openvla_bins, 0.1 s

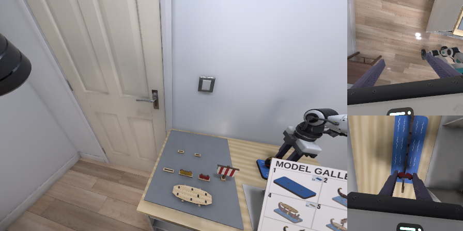R 517 220 554, 0 83 56, -26 55 -80, 45. L -527 120 221, 0 82 57, 99 -6 9, 128. Base. Camera 593, 0 -82 -57

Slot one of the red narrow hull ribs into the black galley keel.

128 129 129 128 129 127 67 128 128 128 128 128 128 255 128 128 128
